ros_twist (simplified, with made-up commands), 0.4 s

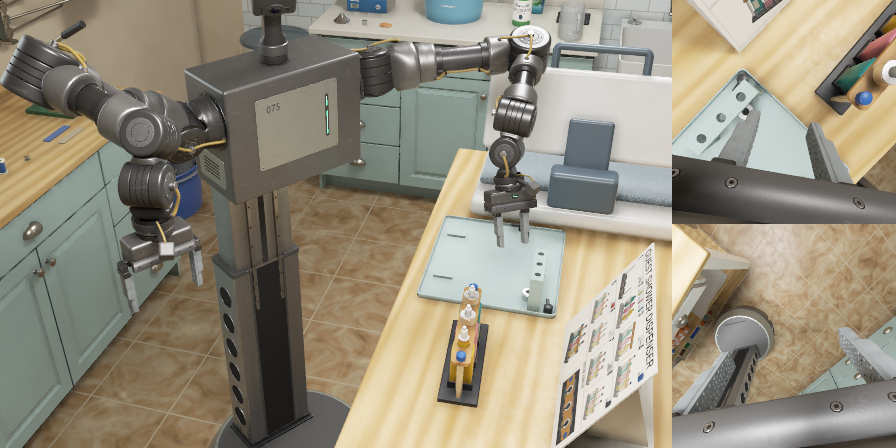R 417 -475 409, 0 0 -100, 0 -100 0, 110. L 471 354 196, 32 -13 -94, -38 -92 0, 49. Base. Camera 1488 -884 1230, -69 50 -53, 60 80 -3

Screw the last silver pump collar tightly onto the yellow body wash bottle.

right_twist: {linear: {x: 0.000, y: 0.000, z: 0.000}, angular: {x: 0.00, y: 0.00, z: 0.00}}
right_gripper: {position: 0.110}
left_twist: {linear: {x: -0.024, y: 0.084, z: -0.189}, angular: {x: -0.03, y: -0.29, z: 1.40}}
left_gripper: {position: 0.049}
cmd_vel: {linear: {x: 0.000, y: 0.000}, angular: {z: 0.000}}
